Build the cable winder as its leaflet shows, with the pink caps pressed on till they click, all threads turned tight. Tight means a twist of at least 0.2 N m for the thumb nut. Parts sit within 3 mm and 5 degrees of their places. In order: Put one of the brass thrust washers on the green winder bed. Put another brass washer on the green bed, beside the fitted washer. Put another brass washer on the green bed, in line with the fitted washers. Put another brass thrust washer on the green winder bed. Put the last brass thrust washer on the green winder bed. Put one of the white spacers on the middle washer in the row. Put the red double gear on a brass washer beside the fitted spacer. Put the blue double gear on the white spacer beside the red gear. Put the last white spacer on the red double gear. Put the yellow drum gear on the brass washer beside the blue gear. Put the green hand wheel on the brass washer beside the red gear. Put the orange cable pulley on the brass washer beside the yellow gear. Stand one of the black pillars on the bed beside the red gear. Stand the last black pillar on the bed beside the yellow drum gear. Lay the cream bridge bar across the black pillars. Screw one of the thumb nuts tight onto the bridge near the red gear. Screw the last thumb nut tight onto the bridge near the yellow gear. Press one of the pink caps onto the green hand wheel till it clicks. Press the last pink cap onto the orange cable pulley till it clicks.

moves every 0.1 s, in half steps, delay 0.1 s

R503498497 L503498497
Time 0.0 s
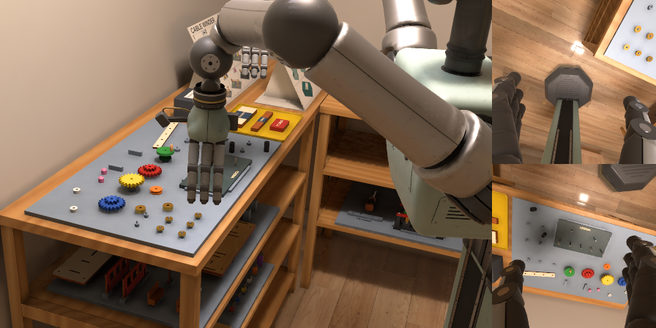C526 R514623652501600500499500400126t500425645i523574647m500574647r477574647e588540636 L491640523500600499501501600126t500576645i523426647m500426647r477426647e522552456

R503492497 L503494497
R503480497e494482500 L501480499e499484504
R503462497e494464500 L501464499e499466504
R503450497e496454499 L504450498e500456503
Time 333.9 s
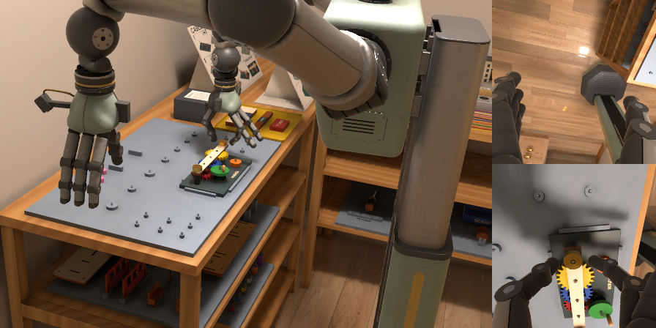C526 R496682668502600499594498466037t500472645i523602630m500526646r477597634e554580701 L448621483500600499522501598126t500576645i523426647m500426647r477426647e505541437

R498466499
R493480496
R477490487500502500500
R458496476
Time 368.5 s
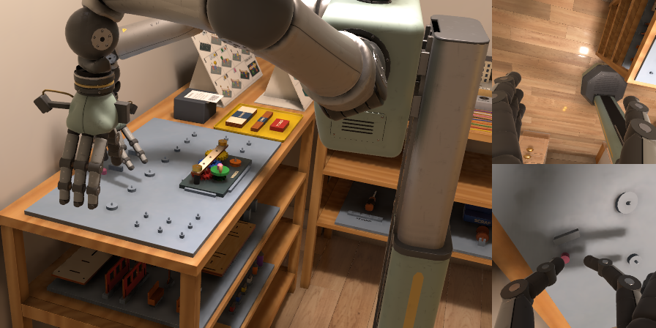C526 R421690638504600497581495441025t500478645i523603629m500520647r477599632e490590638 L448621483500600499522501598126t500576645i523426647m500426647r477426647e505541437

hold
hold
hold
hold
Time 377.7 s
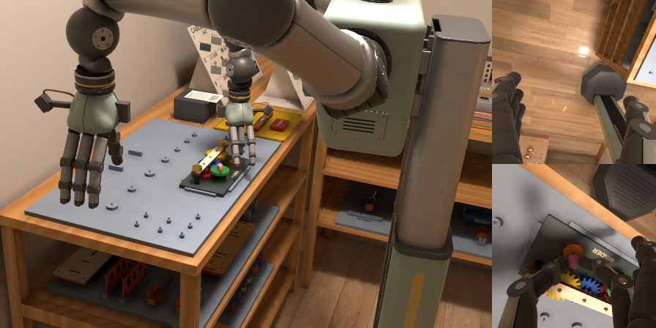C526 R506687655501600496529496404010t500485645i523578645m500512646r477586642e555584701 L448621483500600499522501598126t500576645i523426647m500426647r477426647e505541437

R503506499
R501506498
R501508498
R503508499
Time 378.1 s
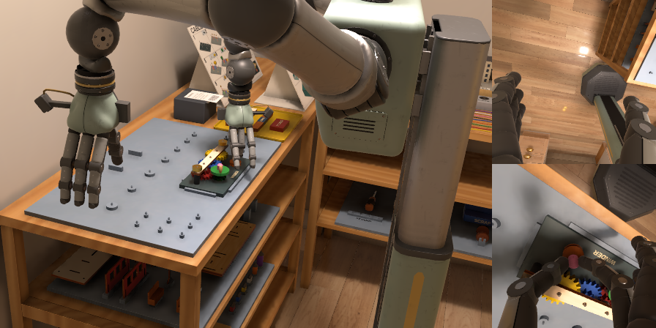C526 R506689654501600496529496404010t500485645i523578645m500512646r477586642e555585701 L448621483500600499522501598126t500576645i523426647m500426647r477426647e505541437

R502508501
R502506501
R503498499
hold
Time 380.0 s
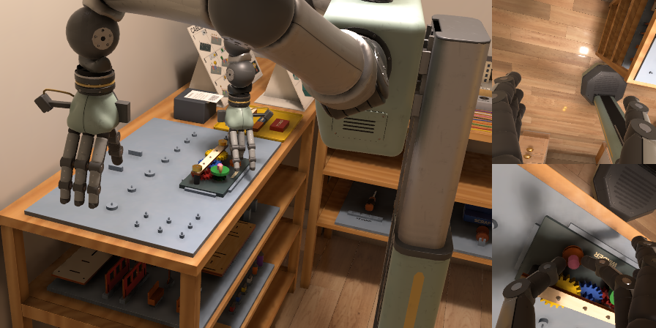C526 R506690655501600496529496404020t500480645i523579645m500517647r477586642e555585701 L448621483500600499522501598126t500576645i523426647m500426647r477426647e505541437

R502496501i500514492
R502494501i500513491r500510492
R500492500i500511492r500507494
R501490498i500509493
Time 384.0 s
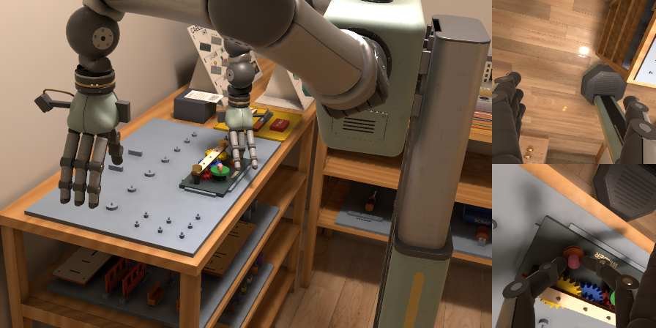C526 R506690655501600496529496404018t500481644i523599632m500517646r477597634e555585701 L448621483500600499522501598126t500576645i523426647m500426647r477426647e505541437

Ri500504496r500504496
Rt500501500i500504497m500499500r500504496
Rt500505500m500496500
hold
Rt500505500m500495500
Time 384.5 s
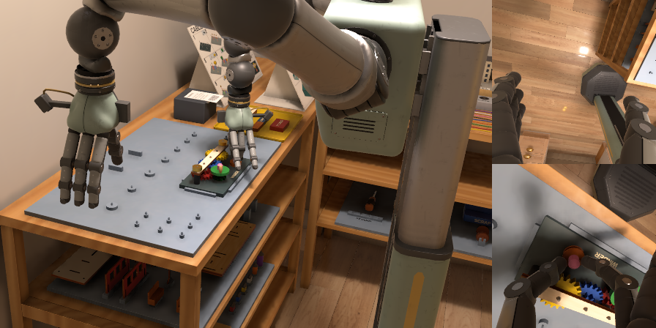C526 R506690655501600496529496404015t500483645i523601630m500516646r477599633e555585701 L448621483500600499522501598126t500576645i523426647m500426647r477426647e505541437

Rt500501500m500495500
Rt500503499m500496499r500504497
Rt500506497i500496504m500492496r500501499
Ri500494505r500497502
Rt500507498i500494505m500491497r500494505
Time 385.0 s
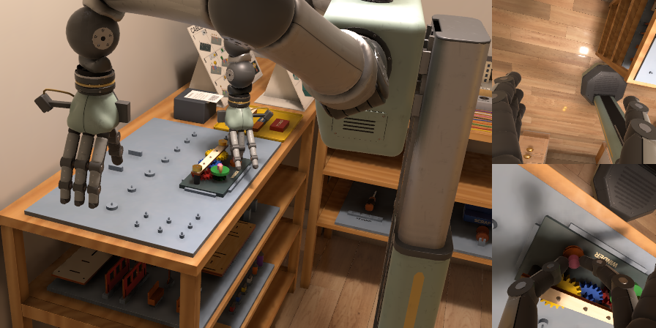C526 R506690655501600496529496404011t500485645i523602630m500513647r477600631e555585701 L448621483500600499522501598126t500576645i523426647m500426647r477426647e505541437

Ri500494505r500494505
R501496498i500494505r500494505
Ri500493505
Ri500496503
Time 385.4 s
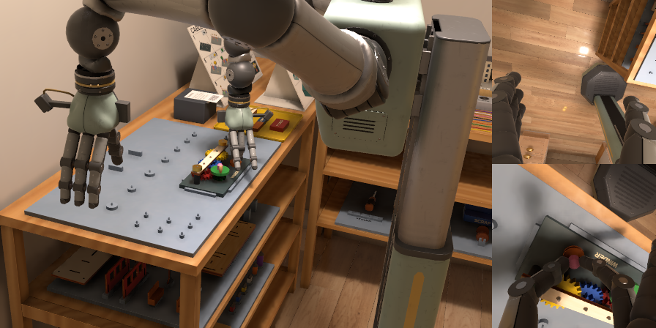C526 R506690655501600496529496404010t500485645i523595635m500513647r477594636e555585701 L448621483500600499522501598126t500576645i523426647m500426647r477426647e505541437

hold
Ri500498501
Ri500499500
hold
Ri500498501
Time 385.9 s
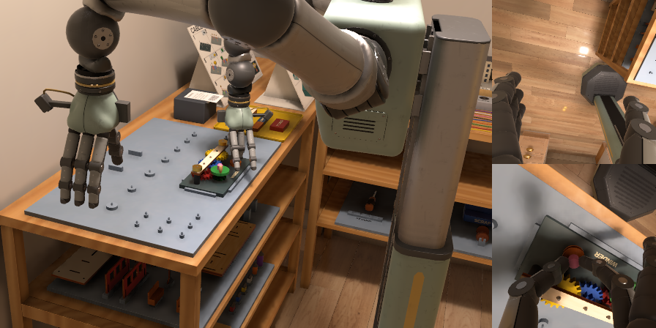C526 R506690655501600496529496404010t500485645i523589639m500513647r477591639e555585701 L448621483500600499522501598126t500576645i523426647m500426647r477426647e505541437

Ri500495503
R503496499
R503494499
R502492501
Ri500498501
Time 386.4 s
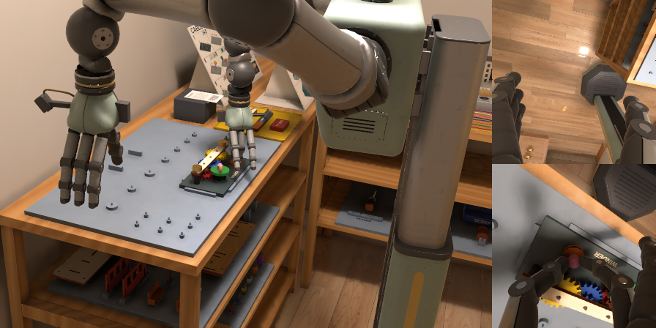C526 R506689655501600496529496404010t500485645i523585642m500513647r477591639e555585701 L448621483500600499522501598126t500576645i523426647m500426647r477426647e505541437

R501494498
hold
hold
R503498499
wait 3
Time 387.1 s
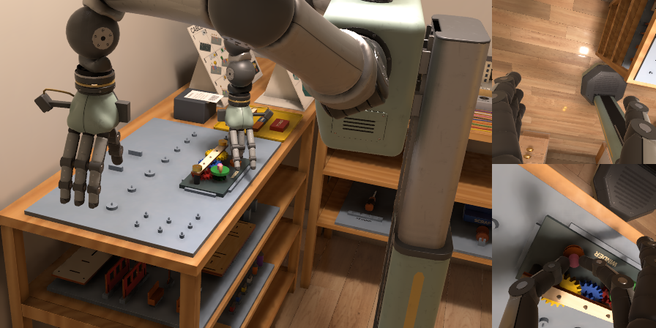C526 R506689655501600496529496404010t500486645i523584643m500513647r477591639e555585701 L448621483500600499522501598126t500576645i523426647m500426647r477426647e505541437

R503498499
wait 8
Rt500503499i500499500m500495498
Rt500501500i500499500m500499500
Rt500499500i500501500m500501500
Ri500501500
Rt500499500m500501500
Rt500499500m500501500
Rt500495500m500504500
Rt500491499i500509494m500507499r500505496
Rt500490499i500512492m500509499r500508493
Rt500489499i500515489m500511499
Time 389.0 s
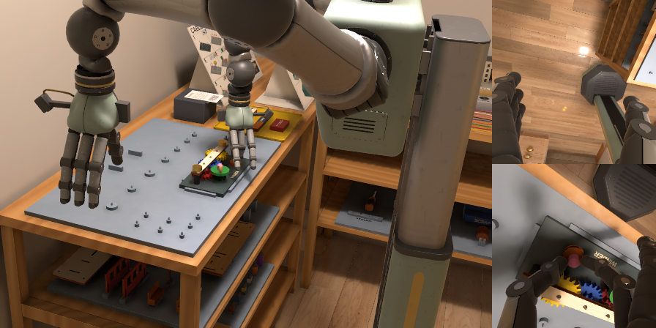C526 R506689655501600496529496404022t500479646i523587641m500519647r477592638e555585701 L448621483500600499522501598126t500576645i523426647m500426647r477426647e505541437

Rt500489500i500511491m500512500r500508494
Rt500490500i500508494m500510500
Rr500506495
Rt500496500i500503498r500506494
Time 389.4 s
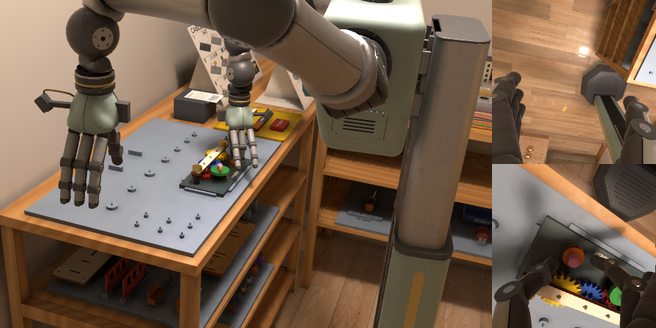C526 R506689655501600496529496404043t500469645i523600631m500530647r477597634e555585701 L448621483500600499522501598126t500576645i523426647m500426647r477426647e505541437

Rr500504496
hold
R500496500r500504496
R500488500r500504496
R501474498
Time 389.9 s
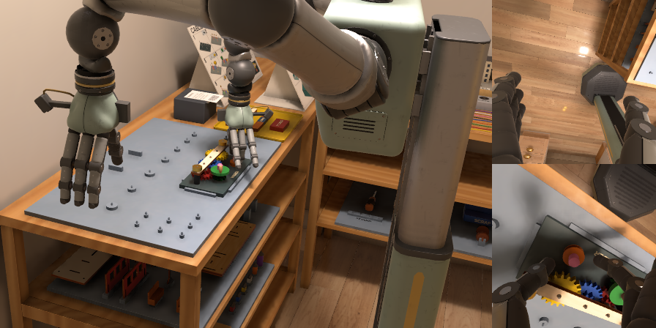C526 R506689655501600496529496404050t500466645i523603629m500533647r477598633e555585701 L448621483500600499522501598126t500576645i523426647m500426647r477426647e505541437

R504456498
R501440498
R496428495r500506494
R486426488e484466495
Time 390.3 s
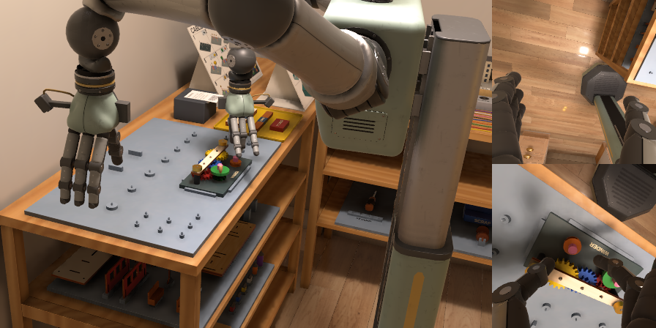C526 R505676654501600496529496404050t500466645i523603629m500533647r477598633e558581702 L448621483500600499522501598126t500576645i523426647m500426647r477426647e505541437

R469426473503500499500r500504496e451448485
R457436463504500500500r500504496e429434475
R453452461506500501500e426438469
R459470467504500500500r500504496e437454473
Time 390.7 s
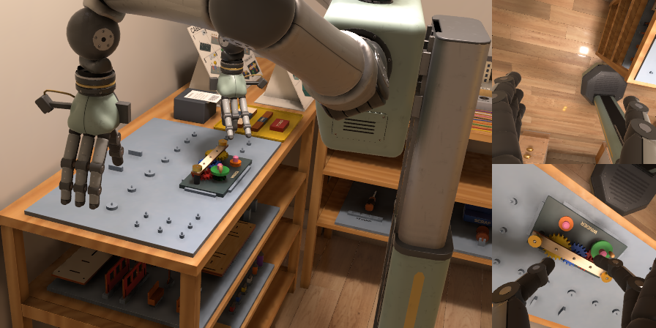C526 R497663648500600499529499404050t500465645i523603629m500533647r477598633e546569698 L448621483500600499522501598126t500576645i523426647m500426647r477426647e505541438

R477494480
R490504490
R499504497
Rr500504496
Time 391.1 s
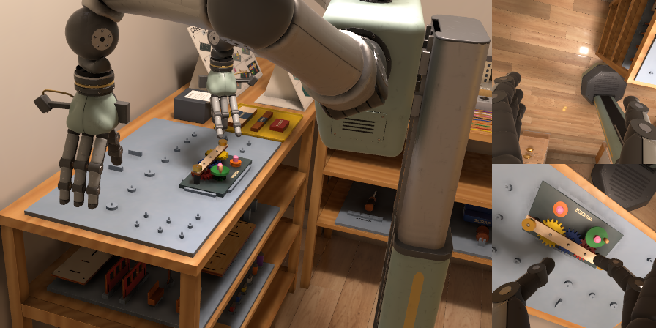C526 R493663645501600500528500404050t500465645i523603629m500533647r477598633e540567695 L448621483500600499522501598126t500576645i523426647m500426647r477426647e505541437

hold
hold
hold
Rr500506494
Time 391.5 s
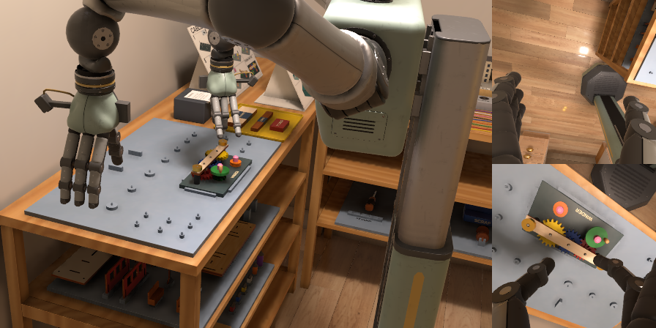C526 R493663645500600500529500404050t500465645i523603629m500533647r477598633e540567695 L448621483500600499522501598126t500576645i523426647m500426647r477426647e505541437

hold
Rr500504496
Rr500504496
hold
